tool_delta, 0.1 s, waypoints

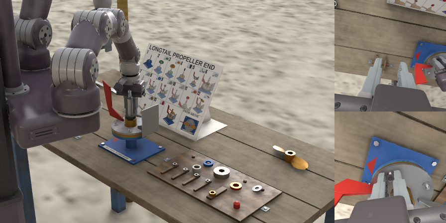R -134 830 1789, 0 100 0, 97 0 -25, 15. L -243 638 1974, 0 100 0, 71 0 -71, 30. Base. Camera 945, 0 42 91, 100 0 0

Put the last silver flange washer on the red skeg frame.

R500500504501500500485 L500500500500501500500 B500499500
